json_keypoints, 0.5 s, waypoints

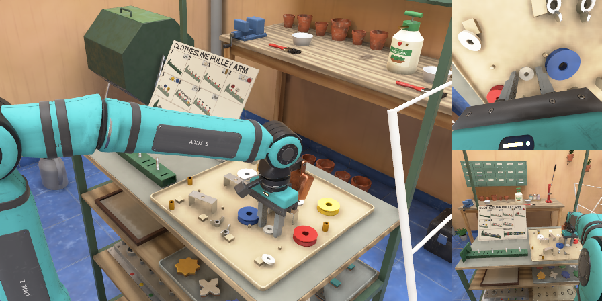R 546 -132 17, 0 0 -100, -7 100 0, 38. Camera -21 -685 667, 53 69 -49, 80 -61 2
{"arm": {"points": [546.6, -132.8, 136.6, 548.0, -161.3, 16.5, 544.1, -103.7, 16.7]}}

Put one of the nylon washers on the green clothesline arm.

{"arm": {"points": [546.5, -132.8, 137.0, 547.2, -149.2, 17.0, 545.0, -115.8, 17.1]}}
